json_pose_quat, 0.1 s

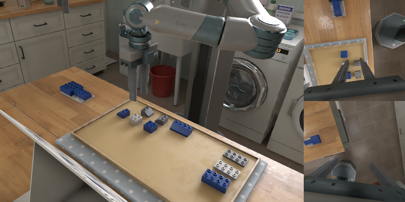R 654 -150 1114, 0 0 -100, 0 -100 0, 128. L 540 428 953, 0 1 -100, -90 -44 -1, 43. Base. Camera 848 1099 1390, -40 -75 -53, -89 45 4
{"right": {"position": [0.654, -0.150, 1.114], "rotation": [0.001, -1.000, 0.000, 0.000], "gripper": 0.128}, "left": {"position": [0.540, 0.428, 0.953], "rotation": [0.003, -0.848, 0.530, 0.000], "gripper": 0.043}, "base": [0.000, 0.000, 0.000]}

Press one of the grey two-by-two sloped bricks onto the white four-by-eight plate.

{"left": {"position": [0.513, 0.465, 0.936], "rotation": [-0.002, -0.850, 0.526, -0.001]}}
